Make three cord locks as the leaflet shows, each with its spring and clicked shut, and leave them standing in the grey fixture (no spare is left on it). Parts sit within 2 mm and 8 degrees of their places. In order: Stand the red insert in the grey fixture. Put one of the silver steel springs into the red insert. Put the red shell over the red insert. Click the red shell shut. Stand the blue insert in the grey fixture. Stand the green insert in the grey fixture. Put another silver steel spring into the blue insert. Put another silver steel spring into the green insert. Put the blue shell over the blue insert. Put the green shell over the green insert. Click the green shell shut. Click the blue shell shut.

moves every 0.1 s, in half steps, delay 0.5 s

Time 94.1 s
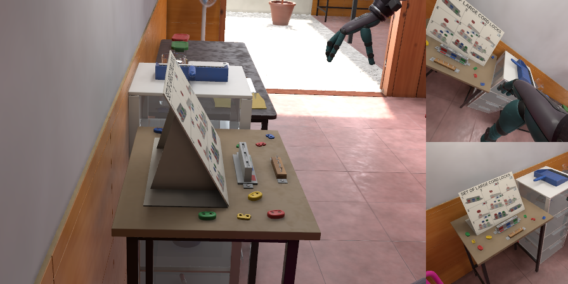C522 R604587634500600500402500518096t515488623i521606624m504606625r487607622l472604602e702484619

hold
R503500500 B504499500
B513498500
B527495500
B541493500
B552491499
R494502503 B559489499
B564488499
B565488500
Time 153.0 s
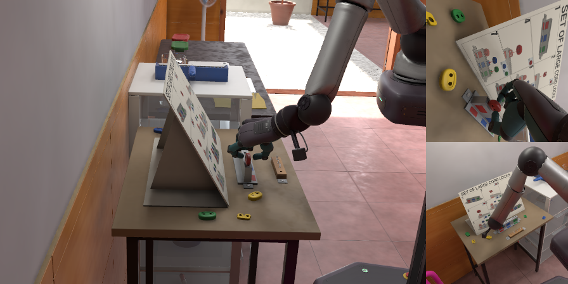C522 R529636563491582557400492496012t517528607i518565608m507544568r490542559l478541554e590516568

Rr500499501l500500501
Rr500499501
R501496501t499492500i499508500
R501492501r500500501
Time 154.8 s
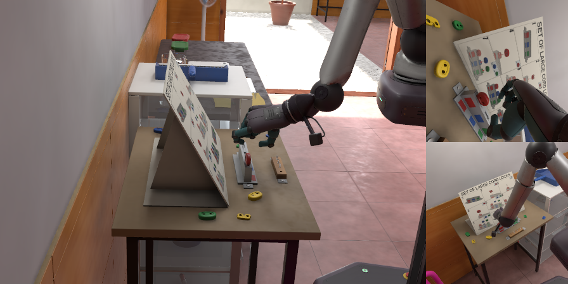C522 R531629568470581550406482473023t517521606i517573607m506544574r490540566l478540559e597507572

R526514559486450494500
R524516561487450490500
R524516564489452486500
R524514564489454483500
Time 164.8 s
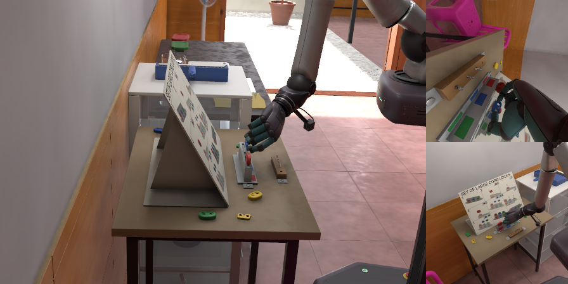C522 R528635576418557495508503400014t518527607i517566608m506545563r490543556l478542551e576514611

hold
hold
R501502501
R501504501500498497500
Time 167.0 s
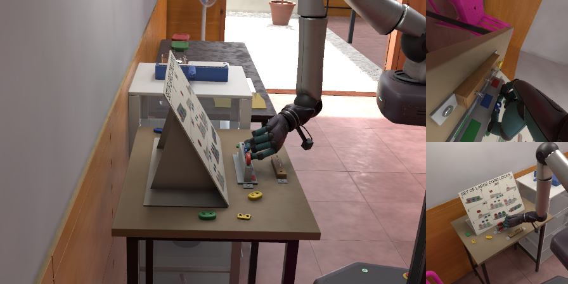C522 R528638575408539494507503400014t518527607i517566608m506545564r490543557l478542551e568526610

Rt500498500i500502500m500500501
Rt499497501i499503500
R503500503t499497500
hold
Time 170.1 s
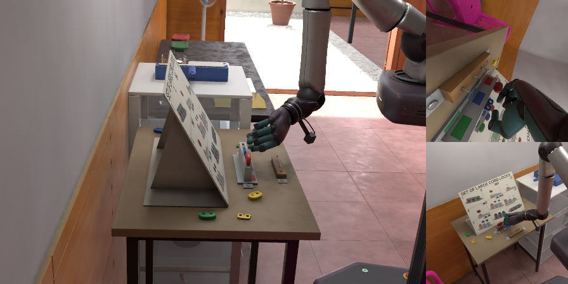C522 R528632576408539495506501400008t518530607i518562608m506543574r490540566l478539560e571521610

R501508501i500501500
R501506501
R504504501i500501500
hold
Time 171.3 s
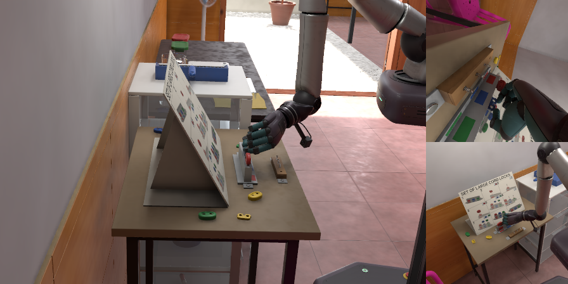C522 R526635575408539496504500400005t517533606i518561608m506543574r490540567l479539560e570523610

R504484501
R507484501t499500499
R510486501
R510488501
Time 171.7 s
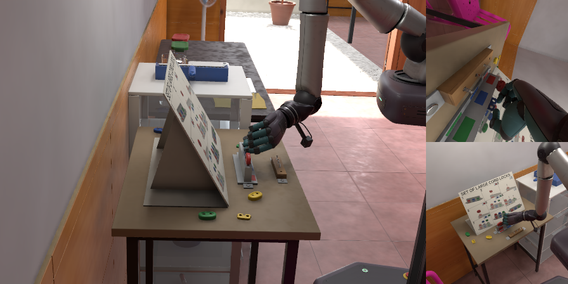C522 R526634575408539496504500400005t518533607i518561608m506543574r490540567l479539560e570523610

hold
hold
hold
hold
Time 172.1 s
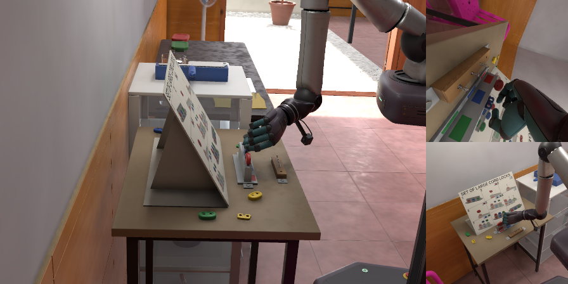C522 R526632575408539496504500400005t518533606i518561608m506543574r490540567l479539560e571521610

R503488508494502497500t499488500i499512500
R501480516489504492500t499488501i498512500
R501474527479508484500
R499478535472512477500
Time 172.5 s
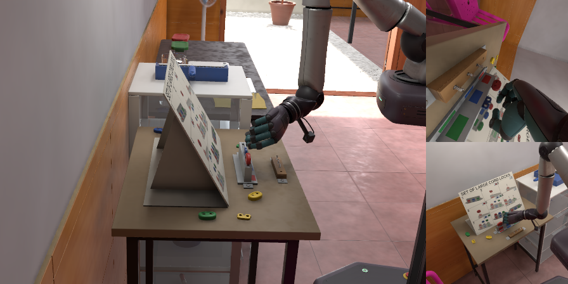C522 R527631575408539496504500400005t518533606i518561608m506543574r490540567l479539560e572520610

R499484541467514473500t500499500i500501500
R499490544466516469500
R500494545466516466500
R499496547466518466500
R499498547467518465500
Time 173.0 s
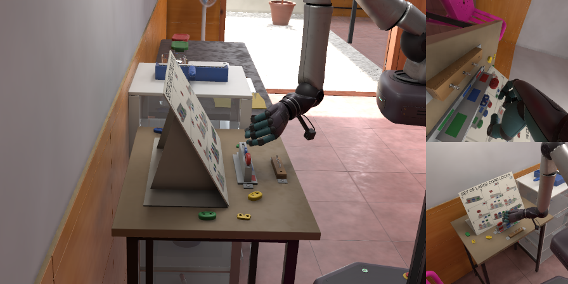C522 R527629578410544495501493400022t517521607i516573608m506543574r490540567l479539560e574517615

R499500544469520463500
R499502544469520463500
R500504542472520463500
R500506542472522463500
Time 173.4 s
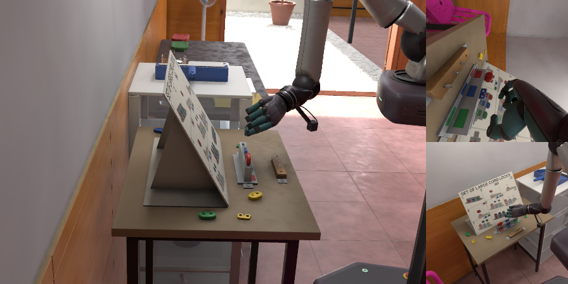C522 R527628584417556494492477403023t517521607i516573608m506543574r490540567l479539560e576515621

R500508540473522465500
R499508538473524465500
R500510537474526466500
R501510535474528466500
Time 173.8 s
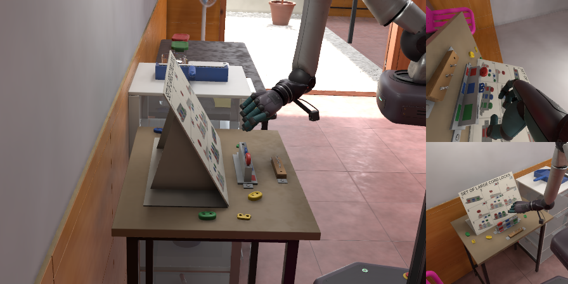C522 R527628592431572490473462411023t517521607i516573608m506543574r490540567l479539560e579513630

R500510534474530466500
R500510531476530468500
R500512531476532468500
R500512528476534470500
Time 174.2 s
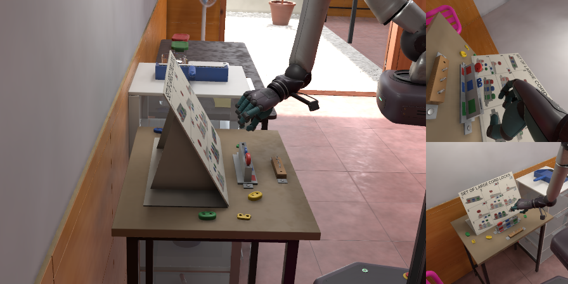C522 R527630598445583486454457422023t517521607i516573608m506543574r490540567l479539560e581512635

R500512528477536472500
R500512525479536473500
R503514523479536473500
R501514521477538475500
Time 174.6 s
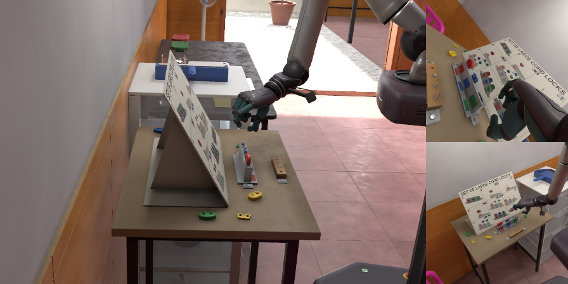C522 R528633603459589482434457438023t517521607i516573608m506543574r490540567l479539560e582512639

R503514520479540476500
R501514518479540476500
R503514517480542477500
R503516517480542480500
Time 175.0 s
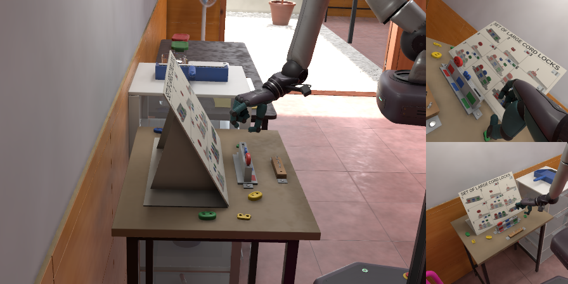C522 R528635607470593477417463458023t517521607i516573608m506543574r490540567l479539560e583512641

R503516517480542480500
R501516516480542480500
R501516513482544482500
R503516511482544482500
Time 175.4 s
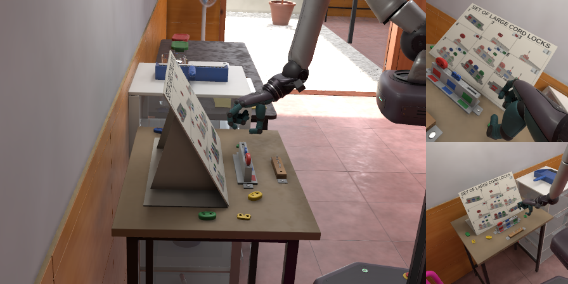C522 R528638610478593471406472482023t517521607i516573608m506543574r490540567l479539560e583513643

R503518511483544483500
R501518510484540484500
R503518508486534486500
R503514506489526489500
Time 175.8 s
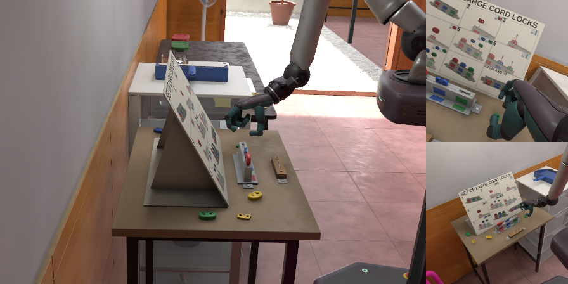C522 R528640612481592465402482507023t517521607i516573608m506543574r490540567l479539560e582514642

R503512503493520493500
R503510503497514494500
R501508501
R501504501499504499500
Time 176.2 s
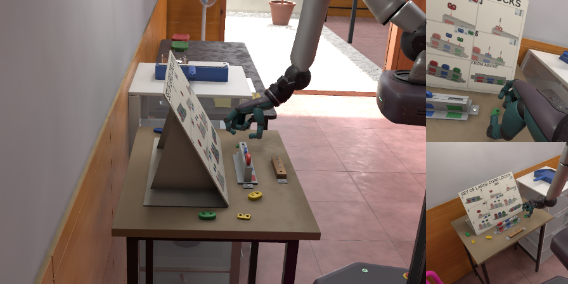C522 R528643614481590461405493532023t517521607i516573608m506543574r490540567l479539560e581515640

hold
hold
hold
R501510501500494500500
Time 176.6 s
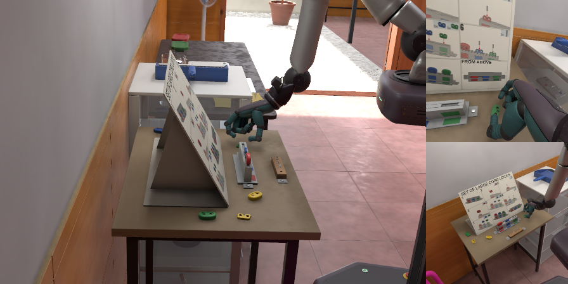C522 R528645614480589459410499543023t517521607i516573608m506543574r490540567l479539560e579516639

R503520500500490500500
R503528500500490500500
R501526499
R500520500
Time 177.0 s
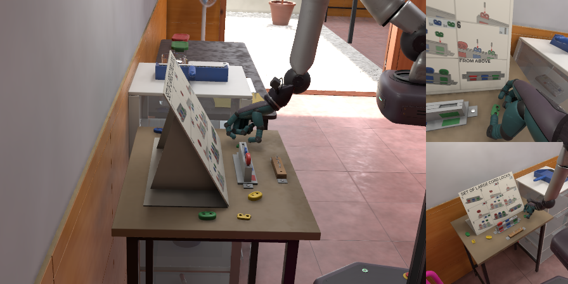C522 R528646614480589459410500544023t517521607i516573608m506543574r490540567l479539560e579516639

R501514501
hold
R501504501
Rt499500500
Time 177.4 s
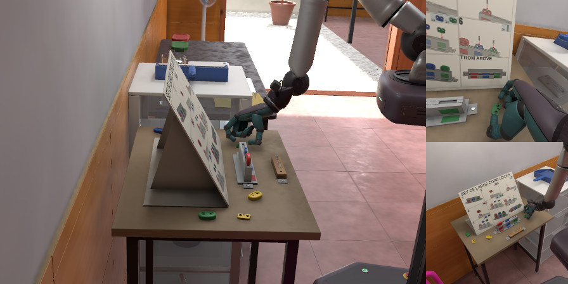C522 R529649614482589458408500540023t517521607i516573608m506543574r490540567l479539560e578520641

Rt499505500i500495500
hold
Rt500505500
Ri500496500
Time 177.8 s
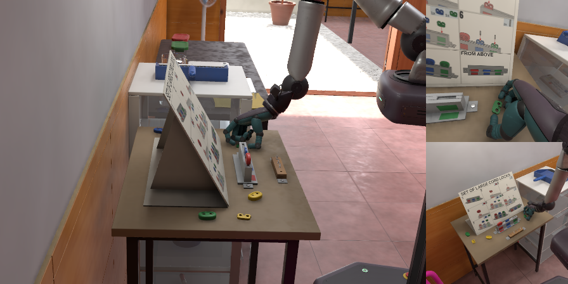C522 R528651614482589458408500539023t517520606i517573607m506543574r490540567l479539560e577521642

Ri500496500
Rt499498500i501496500
Ri500496500
Rt499502500i500499500m500500499r500500499
Rt499506499i500497499m500500497r500500497l500500498
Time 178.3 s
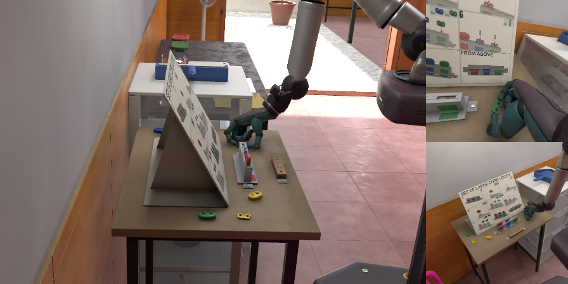C522 R528651614482589458408500539017t518524606i517568607m506543574r490540567l479539560e577521642

Rt500509498i501495498
Ri501494497m500500497r500500497l501500497
Rt500508498i502492497m500500497r500500497
Ri501492497m500500497r500500497l501501497
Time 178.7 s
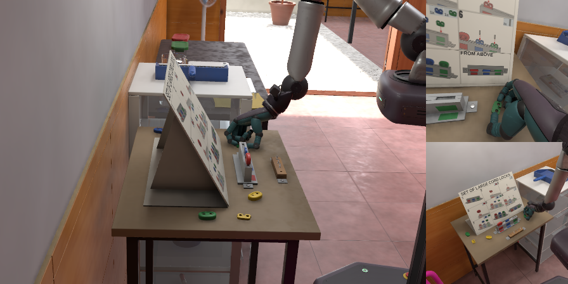C522 R528651614482589458408500539016t518523606i518565607m506543574r490540567l479539560e577521642

Rm500500497r500500497
hold
Rm500500497r500501497l500500498
hold
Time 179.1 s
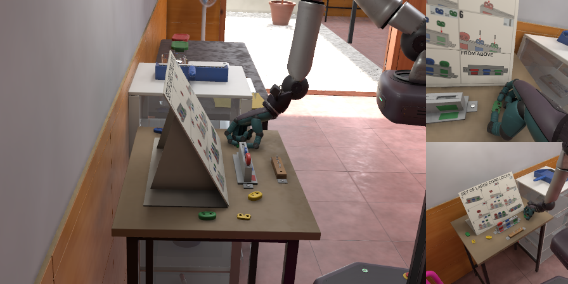C522 R528651614482589458408500539014t518526606i518566607m506544571r490540563l479539557e577521642

R503498500t499507497m500500497r500501498l500500498
R503494500
R503488500m500501498r499501498l500501499
R503482500t499506497
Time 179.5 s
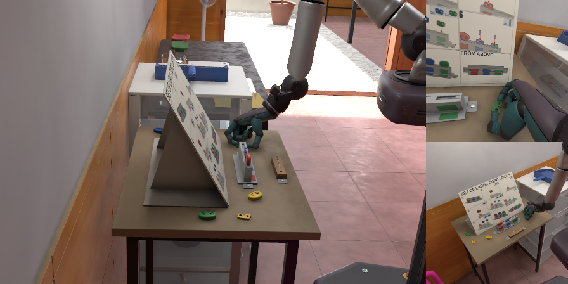C522 R528651614482589458408500539014t519526607i517566607m506544567r490540560l479540554e577521642

R501476501t499503498i501495498m500501499r500501499
R501476501r500502500l500501500
R501480499m500500501r500501501
R501484499t500502499m500500502l500500501
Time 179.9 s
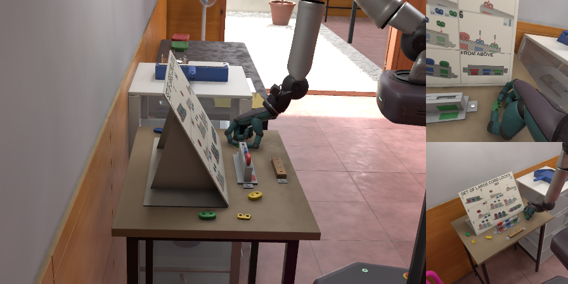C522 R529651614482589458408500539014t518527607i517566608m506544564r490541557l479540552e577520642

hold
hold
hold
R501498501
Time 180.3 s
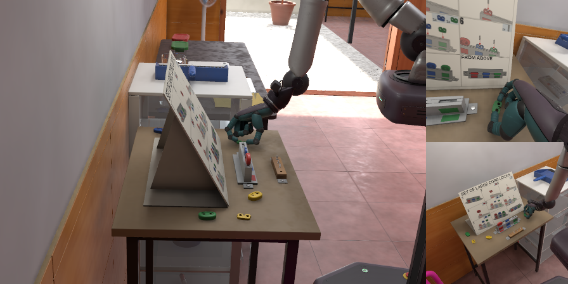C522 R529647614482589458408500539014t518527607i518566608m506545563r490543557l478541551e579517641

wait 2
R501490499504492501500
R500484497508486506500
R500478494514476508500
R500478492517470511500
R500478489520464514500
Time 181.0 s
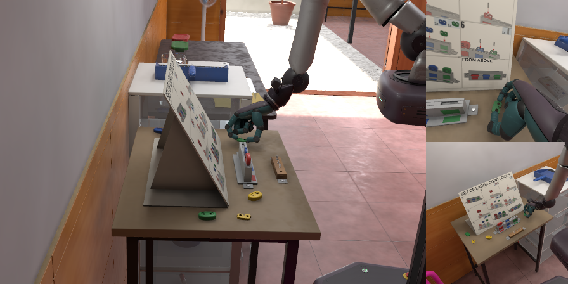C522 R529646614482589458408500539014t518526607i518566608m506545565r490542558l478541552e580516641

R500478486521462516500
R500480486521460518500
R500482486523460520500
R501484487523462520500
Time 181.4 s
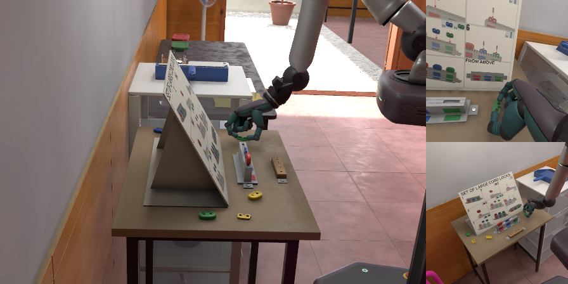C522 R528644614483591461405496531014t518526607i518566608m506545565r490542558l478541552e581514640

R501484484523462520500
R501486484523462520500
R501486482523462520500
R501488482524462521500
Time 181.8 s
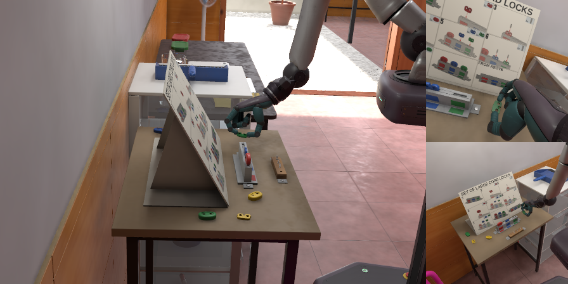C522 R528641612482593469402485509014t518526607i518566608m506545565r490542558l478541552e582513639

R501488482523462523500
R501488482523462523500
R501488482523464523500
R501490479526464523500
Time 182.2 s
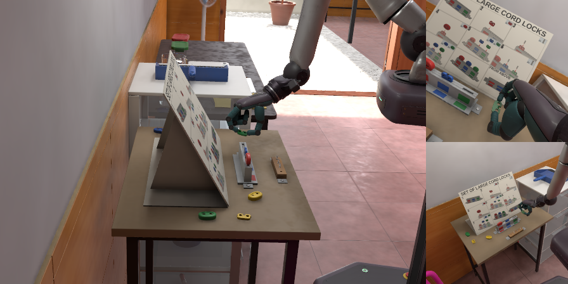C522 R528638610478595477405474485014t518526607i518566608m506545565r490542558l478541552e582512638

R503490477526464523500
R503492477527464521500
R503492477527466521500
R503494477527466521500
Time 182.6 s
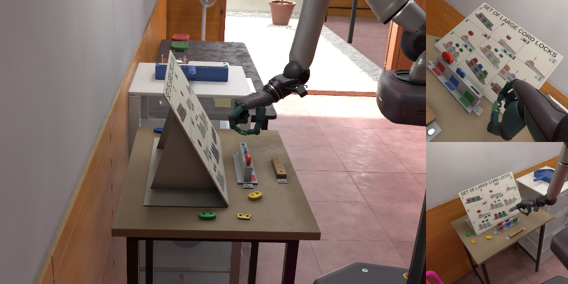C522 R527637607470594484414466462014t518526607i518566608m506545565r490542558l478541552e582512635

R504494476527466521500
R504496479528466523500
R504496479528466523500
R504498479528468523500t500503498i501496499
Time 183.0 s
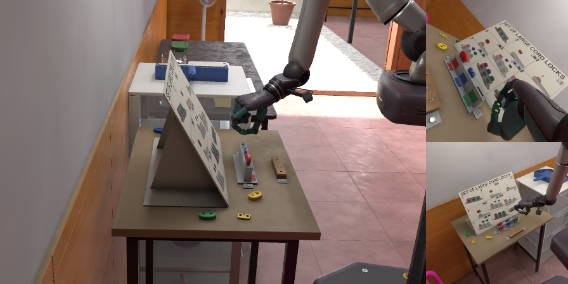C522 R527635604462592491428464441014t518526607i518566608m506545565r490542558l478541552e581511632

R504498479528468523500
R504498479530468521500
R504500479531468523500
R504500479530468524500
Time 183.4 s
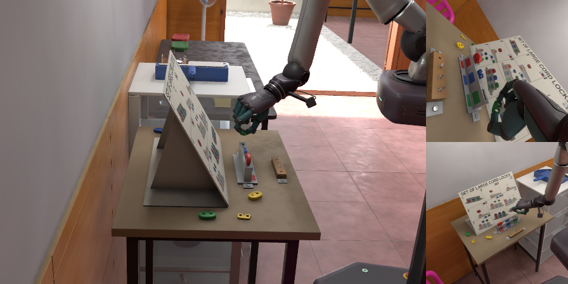C522 R527634600452588496446467423014t518526607i518566608m506545565r490542558l478541552e580511627

R506502480530468524500
R506504480528468523500
R506504483528468523500
R504506484526470523500
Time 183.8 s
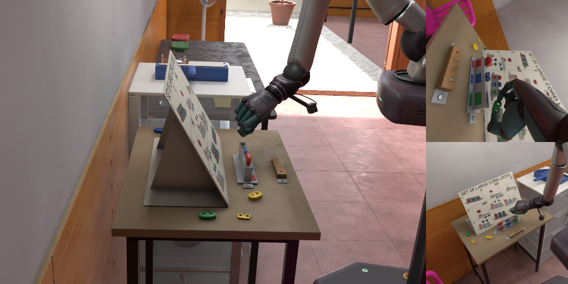C522 R527634597441581501465475410014t518527607i518566608m506545565r490542558l478541552e579511623

R504506487523474520500
R504506490516480516500
R503504494511486511500
R503504497507492507500
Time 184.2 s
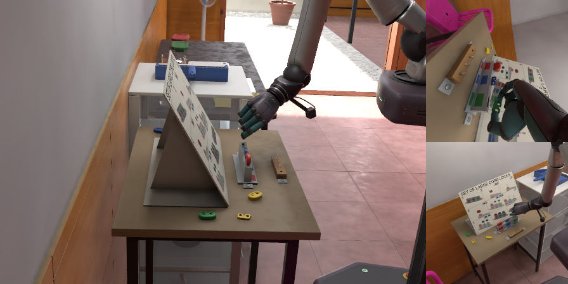C522 R527634593431572502484488402014t518527607i518566608m506545565r490542558l478541552e578511618

R503504497504494504500
hold
R503500500501498501500
R501500501
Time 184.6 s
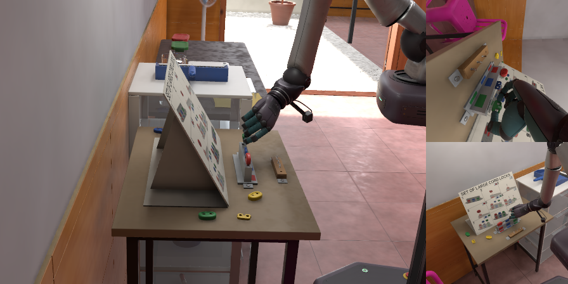C522 R527635591424564500499499400014t518527607i518566608m506545565r490542558l478541552e577513615

hold
hold
R501498501
hold
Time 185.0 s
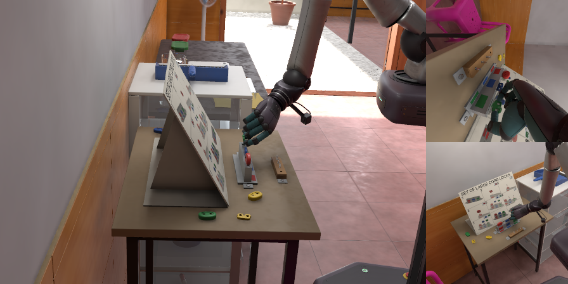C522 R527636590422563499503501400014t518527607i518566608m506545565r490542558l478541552e576513615

hold
R501502501
R501504501499500499500
R500506503
R499504501
R499504501499500504500
R499502501500500508500
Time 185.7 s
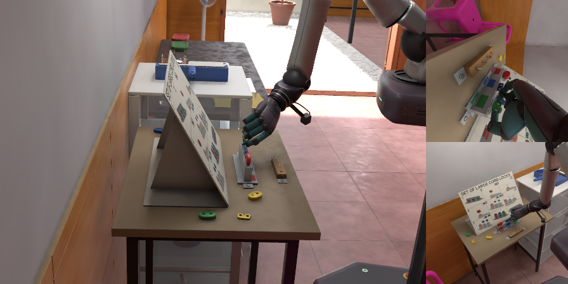C522 R527636590422562499503502400014t518527607i518566608m506545565r490542558l478541552e576513614

R501502501500500514500
R501502501500500517500
R504504501499502521500
R506504503499502527500
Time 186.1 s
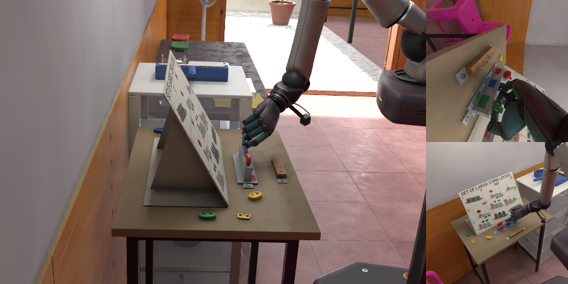C522 R527637590422563499503501400014t518527607i518566608m506545565r490542558l478541552e576514615

R507506501499500527500
R507506501499500527500i500494498
R507504501t500504498i500494497m500500499r500500499
Rt500502499i500495498
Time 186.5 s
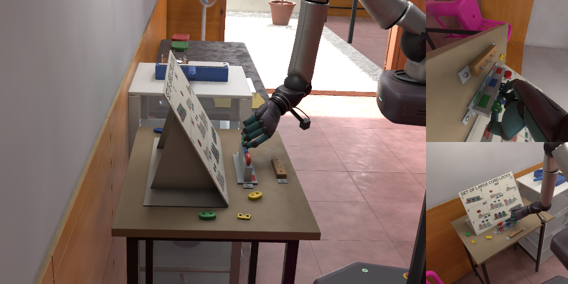C522 R526637590417556499502501400014t518527606i518566608m506545565r490542558l478541552e573518615

R504500501t501502499
Rm500500501r500500501
hold
Rt501503498i501494497r499500500
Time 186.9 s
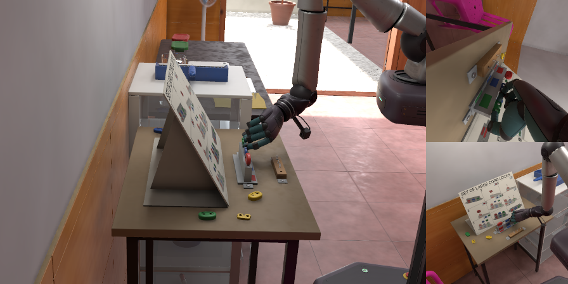C522 R527638590410544498502501400014t518527607i517566608m506545565r490542557l478541552e569524616

Rt501502499i501497499m500500499r500500499
Rt501500500i500500501m500500499
Rt500498500i500502500
Rt500495501i499504499
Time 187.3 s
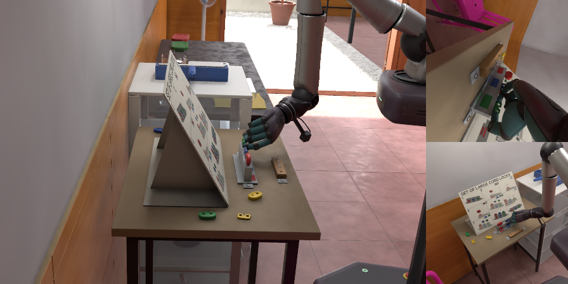C522 R527638590409543499502501400014t518527607i517566608m506545565r490542558l478541552e569525616

Ri499504499
Rt500497500
hold
hold
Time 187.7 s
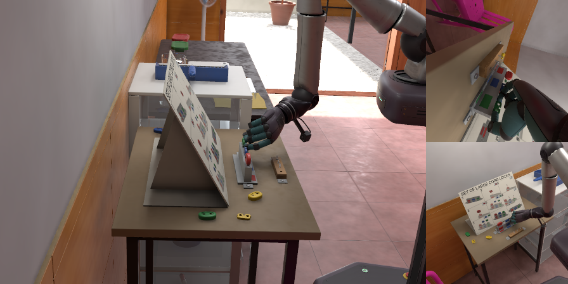C522 R527638590410543499502501400015t517526607i517567609m506545564r490542557l478541552e569525616

hold
R506498500
R508496500t501500499
R513492501
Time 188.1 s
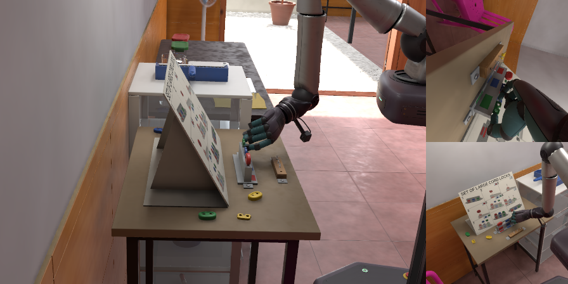C522 R527638591410543499502501400021t517522607i517571608m506545564r490542557l478541552e569525616

R513488501
R511482503t500501500m500499503r500500502l500500502
R510480501m500500506r500500504l500500503
R507480501m500500506r500499503l500499503
R504484501t499501500m500500506r500497504l500500503
Rm500499504r500498504
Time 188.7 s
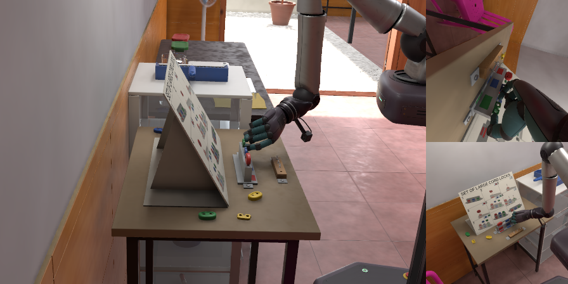C522 R528637590410543499502501400021t518522606i517571608m506545564r490542557l478541552e569524616

Rm500499503l501500502
Rr500501503l501498503
Rr500500502l500500501
Rl500499501
